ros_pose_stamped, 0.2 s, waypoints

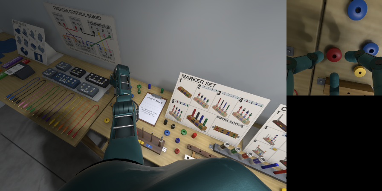R 647 -230 828, 0 0 -100, -98 -21 0, 44, tips 0 -31 153, 26 15 152, -26 15 152. Base. Head -35 52. Camera 92 -43 1506, 51 -35 -79, -57 -82 0
pose: {position: {x: 0.6469, y: -0.2297, z: 0.8283}, orientation: {x: 0.778, y: -0.629, z: -0.001, w: 0.001}}
gripper: {position: 0.0441}
thumb: {thumb_x: 0.0000, thumb_y: -0.0305, thumb_z: 0.1526}
index: {index_x: 0.0263, index_y: 0.0152, index_z: 0.1523}
middle: {middle_x: -0.0261, middle_y: 0.0151, middle_z: 0.1522}
base: {forward: 0.0000, left: 0.0000, turn_left: 0.000}
head: {pan: -0.610, tilt: 0.907}

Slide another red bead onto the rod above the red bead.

pose: {position: {x: 0.6470, y: -0.2298, z: 0.8037}, orientation: {x: 0.778, y: -0.629, z: 0.001, w: 0.002}}
gripper: {position: 0.0450}
index: {index_x: 0.0268, index_y: 0.0156, index_z: 0.1523}
middle: {middle_x: -0.0267, middle_y: 0.0155, middle_z: 0.1522}
head: {pan: -0.608, tilt: 0.907}
